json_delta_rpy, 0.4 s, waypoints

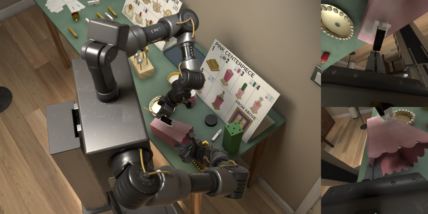R 280 124 46, -48 67 -57, 82 58 0, 2. L 228 248 151, -48 12 -87, -46 -88 14, 4. Base. Camera 91 -679 1565, 9 56 -82, 97 -24 -6

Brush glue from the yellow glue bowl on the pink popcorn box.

{"right": {"position": {"x": 0.1, "y": 0.0, "z": 0.0}, "rotation": {"roll": 0.0, "pitch": 0.2, "yaw": 0.0}, "grip": 0.00}, "left": {"position": {"x": -71.4, "y": 55.7, "z": -22.3}, "rotation": {"roll": 0.6, "pitch": -0.5, "yaw": -7.2}, "grip": 0.00}}
